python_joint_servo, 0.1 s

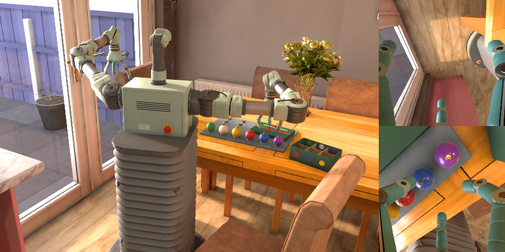R joints 104 95 -92 122 -132 129 -19, 293 -494 899, -2 -3 -100, -100 1 2, 75, tips 0 -52 147, 37 21 144, -36 21 143. L joints 119 51 -101 76 -124 133 -114, 521 392 1043, 0 0 -100, 0 -100 0, 142, tips 0 82 147, 71 -41 147, -71 -41 147. Torso joints 258. Base. Camera -1516 -424 1619, 91 17 -38, 19 -98 1
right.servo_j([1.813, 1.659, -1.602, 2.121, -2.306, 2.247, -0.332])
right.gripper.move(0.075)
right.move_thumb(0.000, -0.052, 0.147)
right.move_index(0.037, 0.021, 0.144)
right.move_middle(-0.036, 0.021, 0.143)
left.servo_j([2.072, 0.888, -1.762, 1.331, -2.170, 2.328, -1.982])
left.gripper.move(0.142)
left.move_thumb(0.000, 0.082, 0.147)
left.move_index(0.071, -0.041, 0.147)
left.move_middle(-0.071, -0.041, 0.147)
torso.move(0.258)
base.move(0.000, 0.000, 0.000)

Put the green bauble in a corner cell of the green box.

right.servo_j([1.796, 1.505, -1.602, 2.209, -2.200, 2.158, -0.038])
right.gripper.move(0.055)
right.move_thumb(0.000, -0.043, 0.144)
right.move_index(0.026, 0.015, 0.132)
right.move_middle(-0.025, 0.014, 0.133)
